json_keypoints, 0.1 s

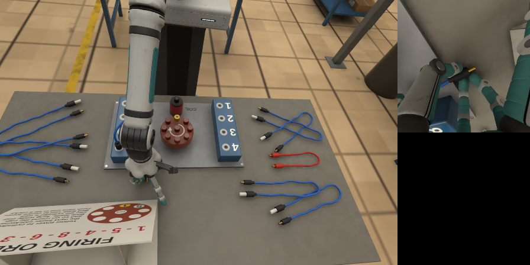R 696 -42 819, 0 0 -100, 31 -95 0, 17, tips 0 -17 147, 113 -36 129, 10 15 147, -9 12 147, -113 -36 129. Base. Camera 975 58 1537, -54 9 -84, -2 99 12
{"arm": {"points": [696.3, -42.7, 938.6, 690.5, -24.7, 818.7, 702.1, -59.9, 818.6], "thumb": [0.0, -17.1, 147.1], "index": [112.7, -36.4, 129.1], "middle": [10.3, 14.7, 147.3], "ring": [-8.5, 11.8, 147.4], "little": [-112.8, -36.5, 129.0]}, "base": [0.0, 0.0, 0.000]}

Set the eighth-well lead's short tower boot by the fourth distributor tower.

{"arm": {"points": [696.2, -42.7, 938.2, 693.1, -32.6, 818.2, 699.4, -51.8, 818.2], "thumb": [0.0, 4.9, 133.5], "index": [107.2, -34.9, 133.7], "middle": [-1.4, -2.5, 135.2], "ring": [1.5, -2.1, 135.8], "little": [-107.3, -34.9, 133.5]}, "base": [0.0, -0.1, 0.000]}
